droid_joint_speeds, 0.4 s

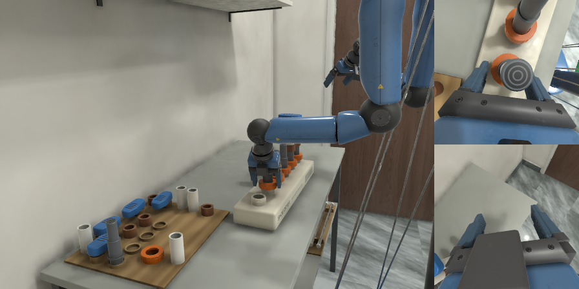R joints 24 -3 131 0 -83 0, 489 -398 370, 65 -29 -71, -40 -91 0, 94. L joints 24 -12 98 27 -84 92, 377 237 107, 21 -40 -89, -88 -47 0, 70. Torso joints 824. Base. Camera -314 1080 542, 71 -65 -27, -68 -73 -5

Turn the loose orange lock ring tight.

[0.00, 0.00, 0.00, 0.00, 0.00, 0.00, 0.00, -0.40, -0.41, 0.31, -0.44, 0.91, 1.98, 0.25, 0.000, 0.000, 0.000, 0.000]
